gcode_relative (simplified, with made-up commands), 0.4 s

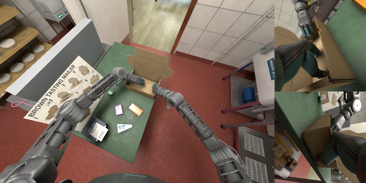R 563 -126 885, 65 -6 -76, 24 96 13, 5, tips 15 30 124, 21 49 125, 4 51 125, -12 51 121. L 604 33 877, 34 -11 -93, 20 98 -4, 58, tips 11 -11 124, 21 -85 125, 4 -84 125, -13 -85 121. Base. Head 5 66. Camera 220 4 1567, 41 3 -91, 8 -100 0

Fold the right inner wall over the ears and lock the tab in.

T1 G91 G1 X-0.2 Y-0.4 Z-6.2 A0.0 B0.0 C0.0 S0.0
T1 M100 (thumb) 1.8 -5.9 1.4
T1 M100 (index) 0.2 4.7 2.0
T1 M100 (middle) 0.9 0.8 0.0
